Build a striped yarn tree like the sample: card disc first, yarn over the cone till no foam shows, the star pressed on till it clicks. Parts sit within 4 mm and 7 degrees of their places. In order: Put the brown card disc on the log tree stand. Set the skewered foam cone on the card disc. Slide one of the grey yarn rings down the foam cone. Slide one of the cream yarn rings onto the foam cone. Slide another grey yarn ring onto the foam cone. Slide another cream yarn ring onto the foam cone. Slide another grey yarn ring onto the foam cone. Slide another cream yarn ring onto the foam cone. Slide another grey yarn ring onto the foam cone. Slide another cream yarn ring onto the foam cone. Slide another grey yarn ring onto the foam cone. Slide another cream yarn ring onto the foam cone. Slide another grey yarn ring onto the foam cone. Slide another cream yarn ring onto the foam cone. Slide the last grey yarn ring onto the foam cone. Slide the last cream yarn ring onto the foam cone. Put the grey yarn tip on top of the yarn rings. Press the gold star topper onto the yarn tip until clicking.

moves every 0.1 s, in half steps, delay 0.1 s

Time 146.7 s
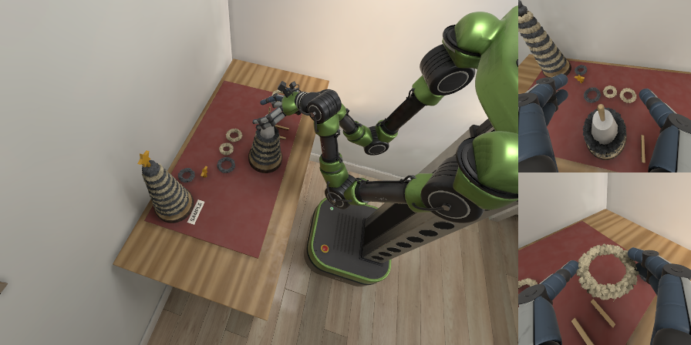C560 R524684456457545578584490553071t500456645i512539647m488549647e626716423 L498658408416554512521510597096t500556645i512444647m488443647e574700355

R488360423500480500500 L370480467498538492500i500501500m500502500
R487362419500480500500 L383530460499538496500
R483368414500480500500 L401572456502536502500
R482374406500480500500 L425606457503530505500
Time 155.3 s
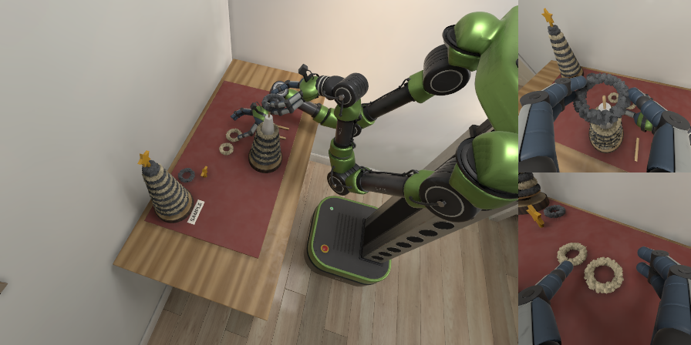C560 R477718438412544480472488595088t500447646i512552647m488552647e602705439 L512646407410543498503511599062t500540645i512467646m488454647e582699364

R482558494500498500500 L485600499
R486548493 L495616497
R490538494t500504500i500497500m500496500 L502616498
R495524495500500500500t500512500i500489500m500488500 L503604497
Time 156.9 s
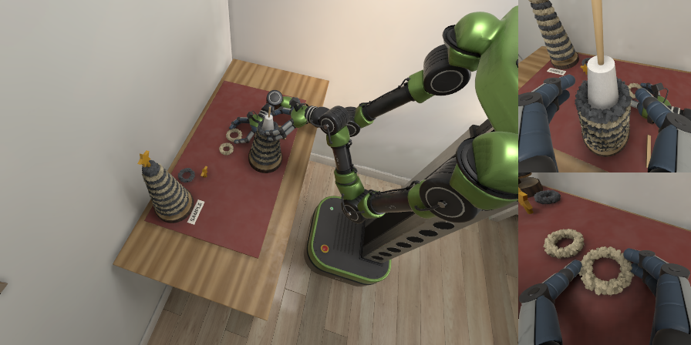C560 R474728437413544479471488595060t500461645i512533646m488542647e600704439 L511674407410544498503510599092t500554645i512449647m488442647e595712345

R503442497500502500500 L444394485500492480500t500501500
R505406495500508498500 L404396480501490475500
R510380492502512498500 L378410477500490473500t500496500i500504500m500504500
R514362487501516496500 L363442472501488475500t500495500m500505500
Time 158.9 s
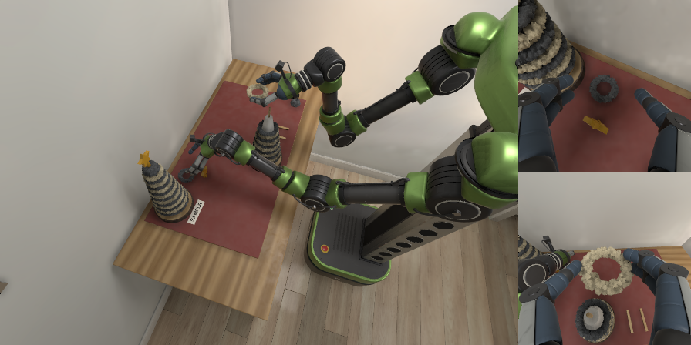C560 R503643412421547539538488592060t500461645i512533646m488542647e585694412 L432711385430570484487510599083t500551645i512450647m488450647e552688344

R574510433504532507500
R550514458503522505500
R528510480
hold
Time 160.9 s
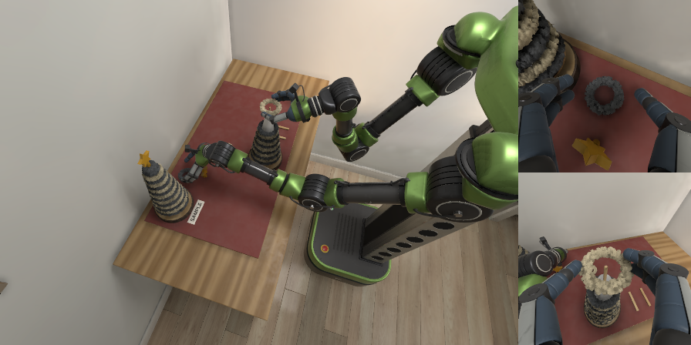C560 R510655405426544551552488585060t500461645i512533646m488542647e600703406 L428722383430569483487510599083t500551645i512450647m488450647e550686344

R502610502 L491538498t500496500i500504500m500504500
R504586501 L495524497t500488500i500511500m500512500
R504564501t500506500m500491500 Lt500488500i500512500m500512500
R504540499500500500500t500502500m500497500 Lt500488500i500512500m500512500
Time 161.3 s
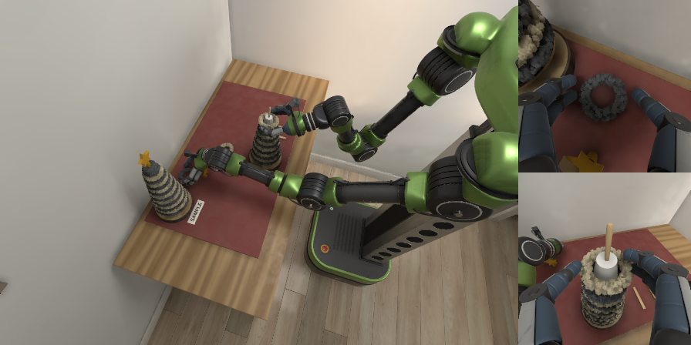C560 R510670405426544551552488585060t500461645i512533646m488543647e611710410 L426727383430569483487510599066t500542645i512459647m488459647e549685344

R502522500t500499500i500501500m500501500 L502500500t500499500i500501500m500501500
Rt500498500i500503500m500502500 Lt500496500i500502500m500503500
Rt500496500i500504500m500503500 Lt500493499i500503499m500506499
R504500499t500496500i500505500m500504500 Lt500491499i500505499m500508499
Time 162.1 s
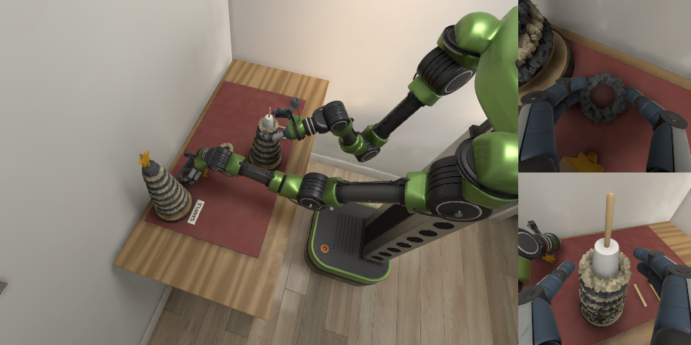C560 R512671404427545552552488584086t500448645i512549646m488553647e613711410 L426725384430569483487510599055t500537645i512469646m488460647e549685344

R591420513492518490500 L541378522501500504500
R596430547489526486500 L558366531499498506500
R589448579486528485500t500504500i500495500m500497500 L569366534
R562484609489528486500t500505500m500489500 L578366539497498507500
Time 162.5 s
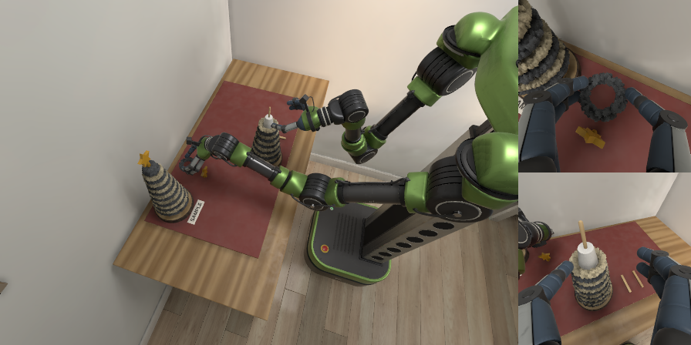C560 R525660409436551557560488579086t500448645i512550646m488551647e606707406 L433706387428568484486510599054t500536645i512470646m488460647e552688346

R534516628492522490500t500505500i500494500 L586372539497500507500
R511544635t500505500i500495500m500496500 L592376536497500507500
R498562635499508496500t500505500i500495500m500497500 L599378532497500507500
R495574630t500501500i500499500m500499500 L604380527497500507500
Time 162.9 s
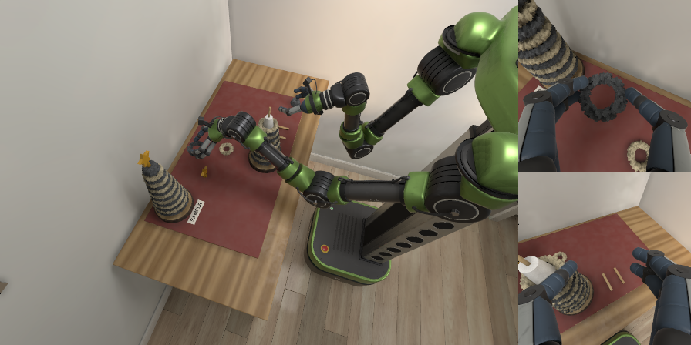C560 R528665429444556560567488574072t500455645i512544646m488543647e608709415 L446686393426565483486510599054t500536645i512470646m488460647e557690350

R498580625502500502500t500504500i500497500m500495500 L607384524497498507500
R508586621505496503500t500502500m500499500 L611388521499498506500
R519590619505492505500t500504500i500497500m500498500 L613390521499498506500
R533594614505490505500t500501500i500499500m500501500 L617392520499500506500
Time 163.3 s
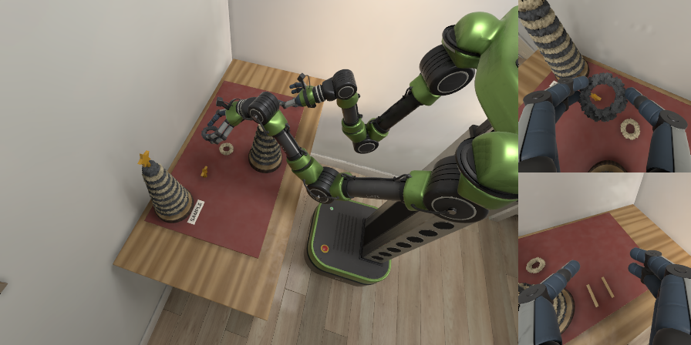C560 R528677448442555561566487574066t500457645i512541646m488540647e622715425 L463669397424562482486510598054t500536645i512470646m488460647e561691354

R544594609505488505500 L619394520497500507500
R557594602508486507500 L619396521497500507500
R564594599508484507500 L622400523497500507500
R572594597508484507500 L624406525498500509500
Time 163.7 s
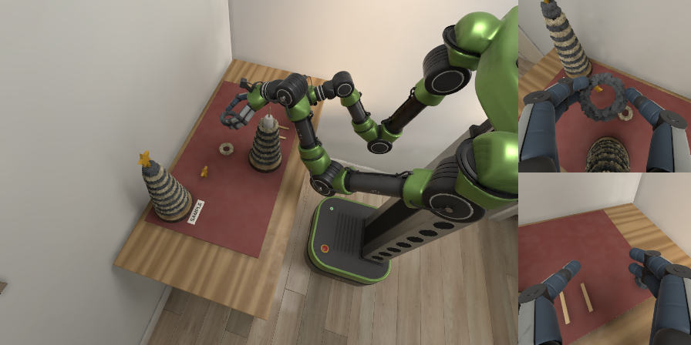C560 R535692465437551558560486578066t500458645i512541646m488541647e642718425 L481653401421559482486511598054t500536645i512470646m488460647e564689362

R574592595508484507500 L628414526498500509500
R574590595508484507500 L635434526498498511500
R571588591508484507500 L637458528496498511500
R562578581506486507500 L622492525496498511500
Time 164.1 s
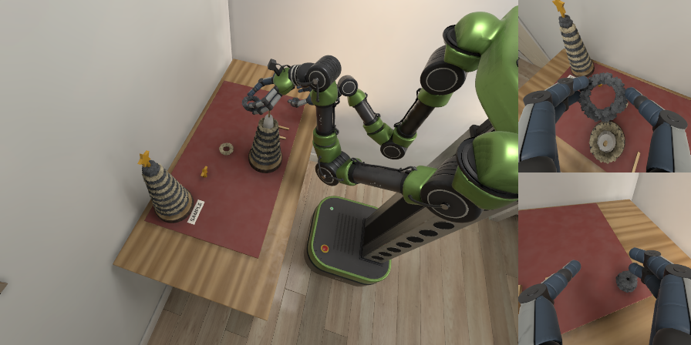C560 R545706480430547554554485583066t500458645i512541646m488541647e654718418 L500642405418554481485511598054t500536645i512470646m488460647e572688371

R551564567505490505500 L600516519496500511500
R532542544503494505500 L564522511
R517522521502496502500
L512506499
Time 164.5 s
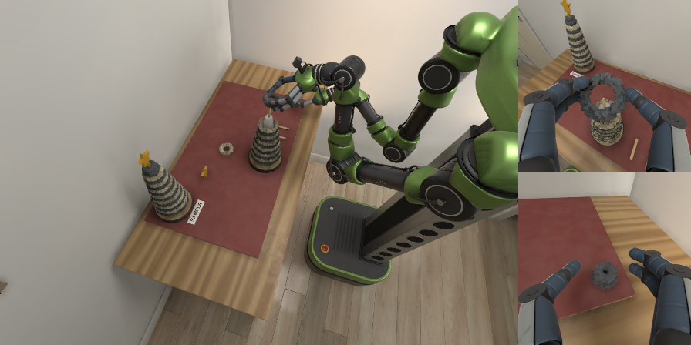C560 R552715489426544551550485585066t500458645i512541646m488541647e655718414 L513644408416550480484512598054t500536645i512470646m488460647e581692372

hold
R502498500
hold
hold
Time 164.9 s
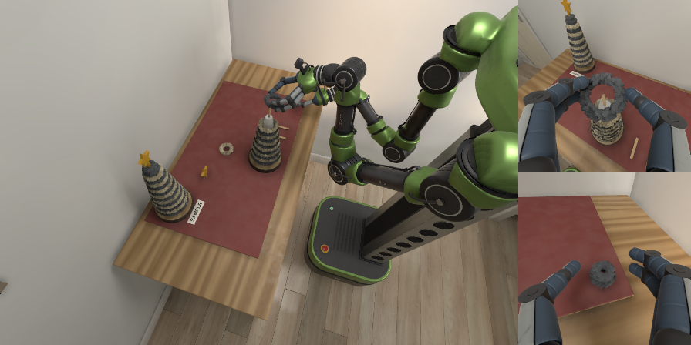C560 R552715489426544551550485585066t500458645i512541646m488541647e655718415 L513644409416550480484512598054t500536645i512470646m488460647e582693372

hold
R499498496 L501498496
R499498494 L501500494
hold
hold
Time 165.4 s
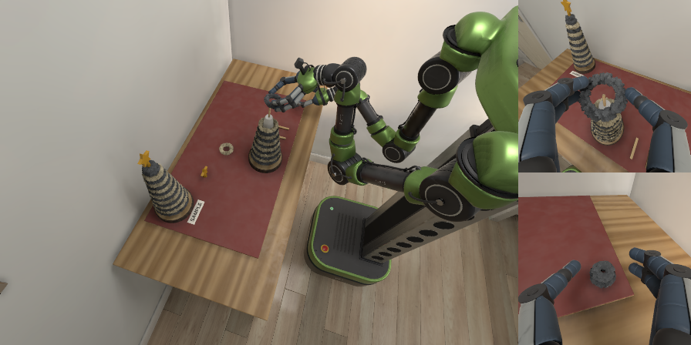C560 R551715489426544551550484585066t500458645i512541646m488541647e655718415 L513644408416550480484512598054t500536645i512470646m488460647e582693372

hold
hold
L489518494501500494500
L476540493503500487500
L474570493505500476500
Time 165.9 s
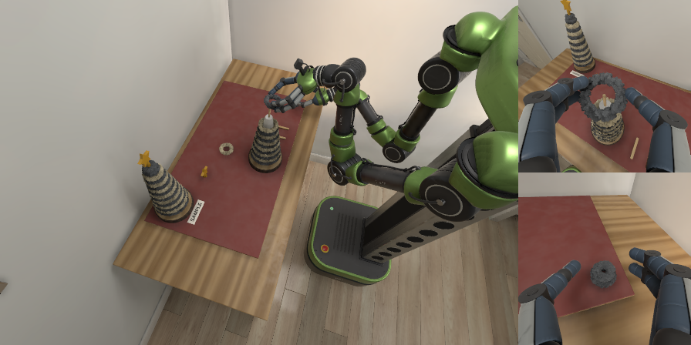C560 R552715489426544551550485585066t500458645i512541646m488541647e655718414 L512646408417552480484512598054t500536645i512470646m488460647e581693371

L480588494507500468500
L491596496507500466500
L497592495506500470500
L501574496506500480500
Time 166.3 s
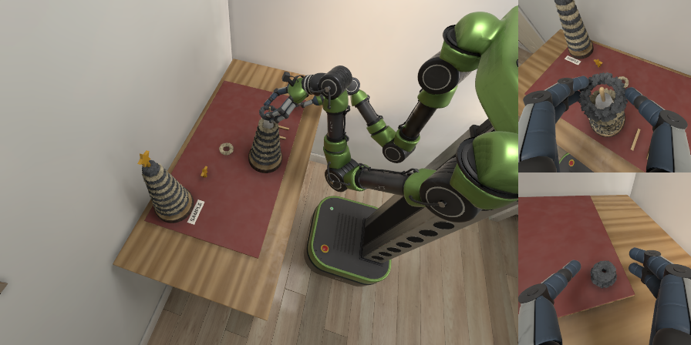C560 R551715489426544551550484585066t500458645i512541646m488541647e655718414 L509661408426565482486511598054t500536645i512470646m488460647e579696366

L501556496504500489500t500494499m500509499
L502536498t500498500m500503500
Lt500501500i500499500m500499500
Lt500502500i500498500m500498500
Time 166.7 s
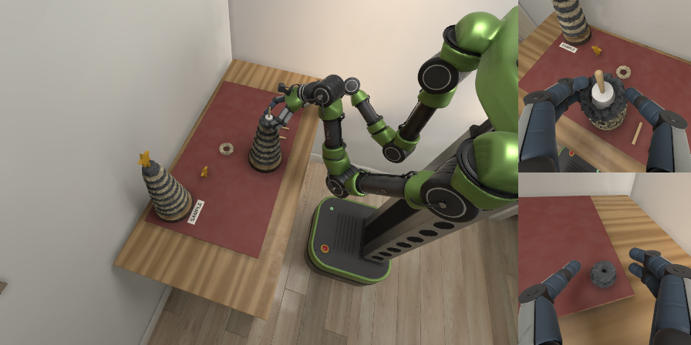C560 R551715489426544551550484585066t500458645i512541646m488541647e655718414 L509668407430569483487510599055t500537646i512470646m488459647e581699362

L502502498t500503500i500496500m500497500
Lt500504500i500495500m500496500
Lt500512500i500483501m500489500
Lt500510500m500493500
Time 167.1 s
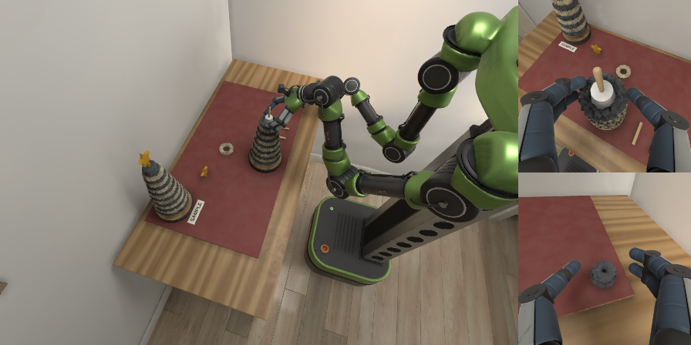C560 R551715489426544551550484585066t500458645i512541646m488541647e655718414 L509669408430569483487510599066t500542646i512464646m488454647e581700362

Lm500497499
hold
Li500498500m500501500
L502496498
L508476498500506500500
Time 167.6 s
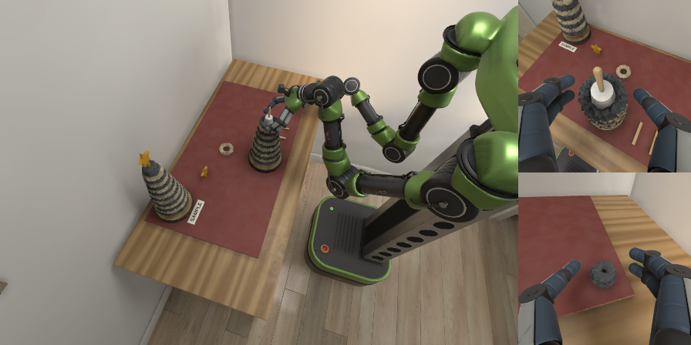C560 R551715489426544551550484585066t500458645i512541646m488541647e655718414 L509669407430569483487510599081t500549645i512452647m488451647e581700362

L510454500500512500500
L489440494500526500500
L459440490500538500500
L428452487500548502500
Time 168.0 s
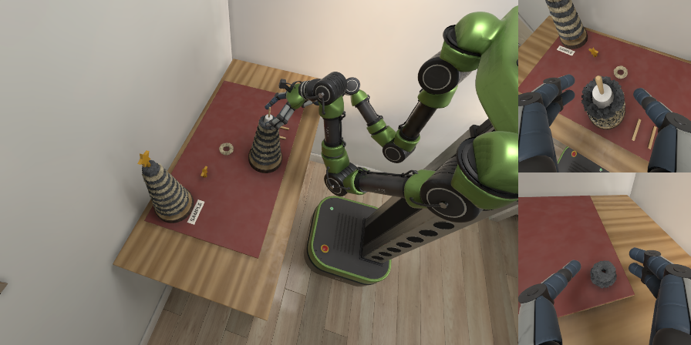C560 R552715489426544551550485585066t500458645i512541646m488541647e655718414 L508661408428569491497511599081t500549645i512452647m488451647e576696363

L411462486500552502500
L402472490500554502500t500496500i500502500m500503500
L399480495501554504500t500499500i500501500m500502500
L400492503503554505500t500496500i500502500m500502500
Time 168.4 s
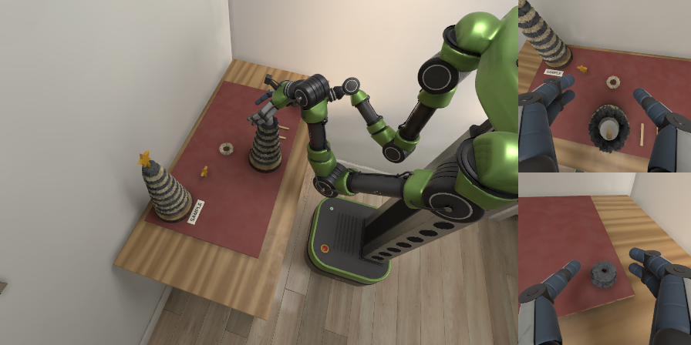C560 R551715489426544551550484585066t500458645i512541646m488541647e655718414 L494657407428568510525511596078t500547645i512453647m488452647e563691358

L401506507503554505500t500501500i500500499
L408528510506554507500
L414550508506554509500
L424580508509552512500
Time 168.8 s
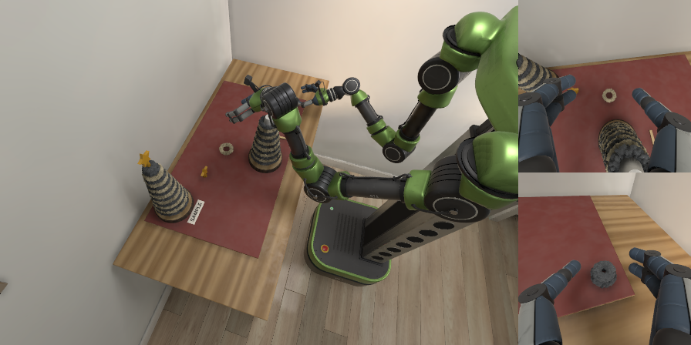C560 R551715489426544551550484585066t500458645i512541646m488541647e655718414 L479659409432566532551511586078t500548645i512453646m488453647e555688350

L436606506509552514500
L449628503512548516500i500500501
L462642502514546515500
L474650502516542515500
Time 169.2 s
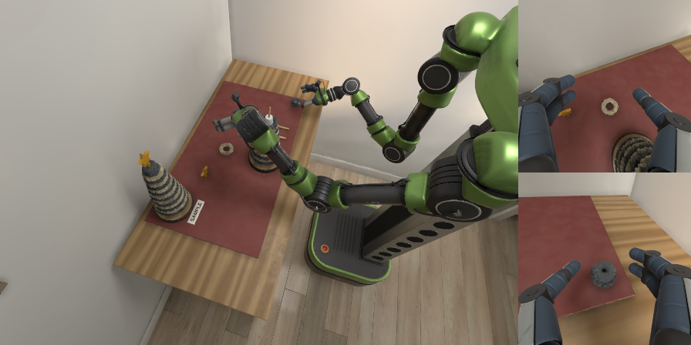C560 R551715489426544551550484585066t500458645i512541646m488541647e655718414 L470677410438559552570512570078t500548645i512453647m488453647e556693342

L484654503515540513500
L493654506515538513500
L497650507515534513500
L504634509515530511500
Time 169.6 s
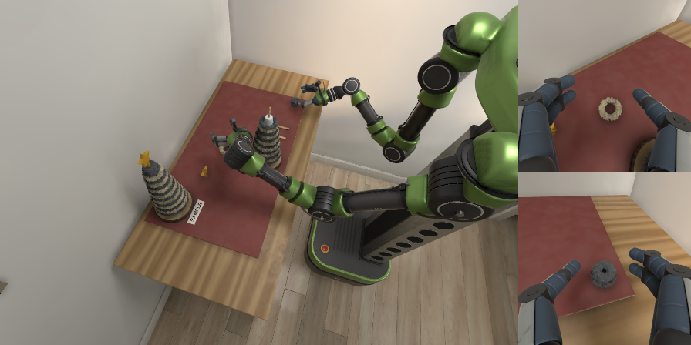C560 R551715489426544551550484585066t500458645i512541646m488541647e655718414 L467701412447550569583512555078t500548645i512453647m488453647e560698337

L506610509512524510500
L508572507508516507500
L507538503
L504514501
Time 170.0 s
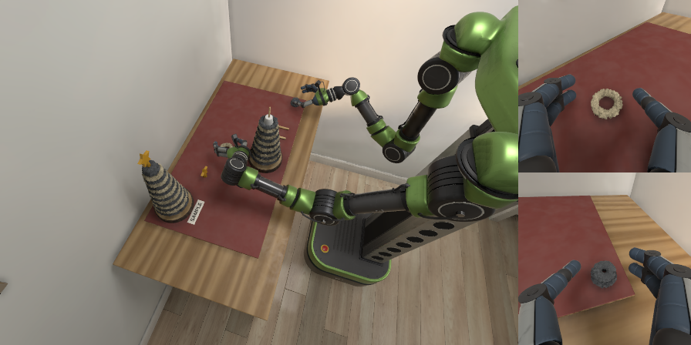C560 R551715489426544551550484585066t500458645i512541646m488541647e655718414 L468715413453544576588513546078t500548645i512453647m488453647e561698336

hold
L502500500
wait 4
L502496502
hold
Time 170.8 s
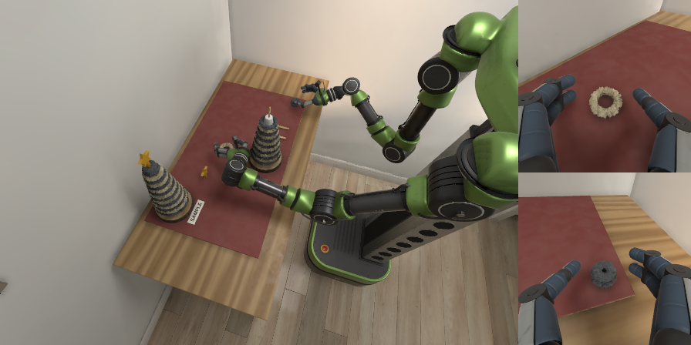C560 R551715489426544551550484585066t500458645i512541646m488541647e655718414 L468715413453544576588513546078t500548645i512453647m488453647e561698336

hold
L502498500
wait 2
L499520504
L496542509
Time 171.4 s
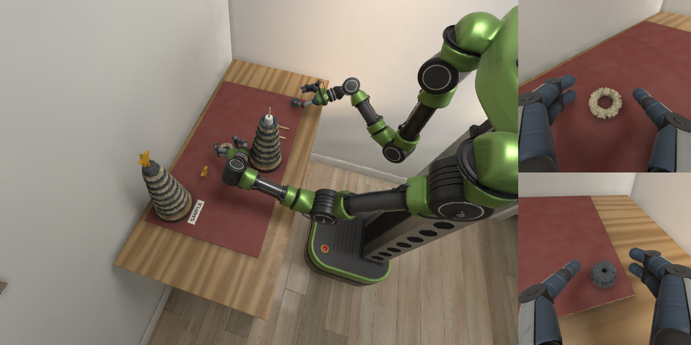C560 R551715489426544551550484585066t500458645i512541646m488541647e655718414 L468715414453544576588514546078t500548645i512453647m488453647e561698336

L493556514
L493558514
L494550511
L496538509t500496500i500503500m500504500
